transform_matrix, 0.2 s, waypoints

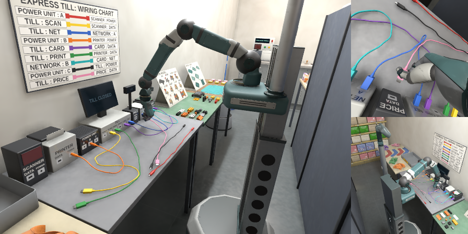R 614 -3 850, 56 -23 -80, -74 30 -60, 0, tips 50 49 114, 20 46 119, 5 37 70. Base. Camera 107 1126 1343, 24 -90 -36, -96 -28 5
matrix: -0.378 -0.740 0.556 0.614 -0.926 0.302 -0.228 -0.003 0.001 -0.601 -0.800 0.850; gripper: 0.000; thumb: 0.050 0.049 0.114; index: 0.020 0.046 0.119; middle: 0.005 0.037 0.070
base: 0.000 0.000 0.000

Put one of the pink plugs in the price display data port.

matrix: -0.458 -0.711 0.534 0.593 -0.889 0.365 -0.276 -0.007 0.001 -0.600 -0.800 0.860; thumb: 0.048 0.049 0.115; index: 0.020 0.045 0.119; middle: 0.004 0.036 0.071
